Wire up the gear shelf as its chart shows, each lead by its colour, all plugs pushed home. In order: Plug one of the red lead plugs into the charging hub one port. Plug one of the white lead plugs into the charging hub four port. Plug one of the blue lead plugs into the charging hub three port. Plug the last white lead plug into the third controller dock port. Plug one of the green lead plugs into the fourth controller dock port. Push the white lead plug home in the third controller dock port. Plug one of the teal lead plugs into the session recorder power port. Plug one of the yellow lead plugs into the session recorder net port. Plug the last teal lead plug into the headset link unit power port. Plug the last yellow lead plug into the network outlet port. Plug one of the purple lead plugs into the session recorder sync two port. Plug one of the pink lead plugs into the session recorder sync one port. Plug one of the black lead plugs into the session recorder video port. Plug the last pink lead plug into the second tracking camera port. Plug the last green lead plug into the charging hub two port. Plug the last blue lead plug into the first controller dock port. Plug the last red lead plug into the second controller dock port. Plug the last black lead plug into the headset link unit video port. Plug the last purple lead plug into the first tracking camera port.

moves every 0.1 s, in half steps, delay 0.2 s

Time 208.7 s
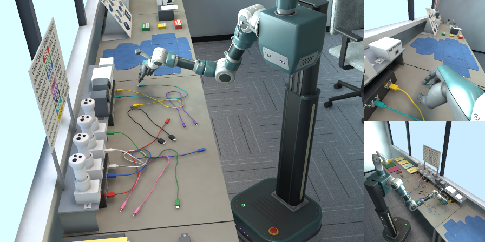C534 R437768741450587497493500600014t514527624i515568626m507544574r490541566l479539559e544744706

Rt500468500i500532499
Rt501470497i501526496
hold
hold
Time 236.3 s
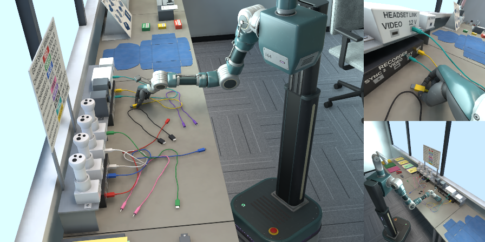C534 R434787708458589485468500595004t516533624i516560624m506544564r490541558l479540552e546748698

R503446501r500502499
R502472499t501507498i501493498
R502490499
hold
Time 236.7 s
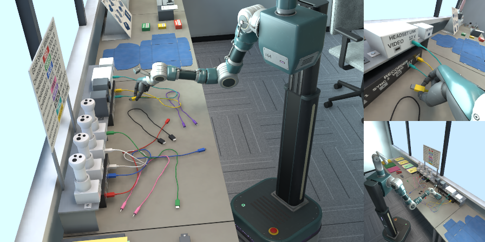C534 R434776709457589486468500595005t516533624i516560625m506545563r490542556l478542551e545747700

hold
hold
hold
R512466511501502502500
R524438525499506503500
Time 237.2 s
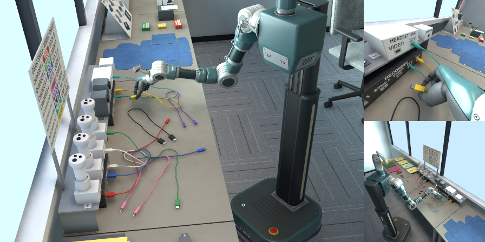C534 R434774709457589485468500595004t516533624i516560625m506545563r490543556l478542551e545747700

R537434552499510503500
R546450575499516503500t501509497i501491497e522494533
R535464592498518504500t500507498i500493498e517492537
R518474599499518506500e502488532
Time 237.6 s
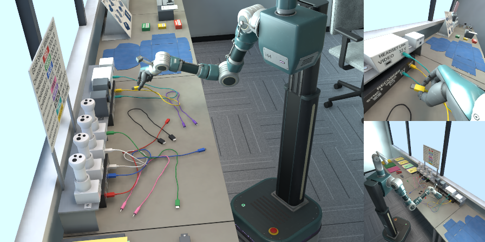C534 R439764717455589488474500596004t516533624i516560625m506545563r490543556l478542551e547747702

R492480599499518506500i501493498e480482528
R469482598501518504500e457476526
R450484591501518504500i501492497e438470522
R441486585501518504500t501509498i502490497e430464518
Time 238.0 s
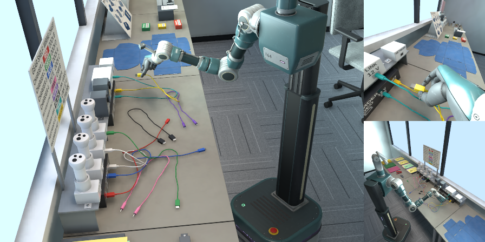C534 R440758738451587493487501599004t516533624i516560625m506545563r490543556l478542551e548744709

R437488571501514504500t501511497i502488496e428458514
R437490554502510503500t501514496i502487496
R446494531501508502500t501515495i502485495
R456498513t501517494i503484494
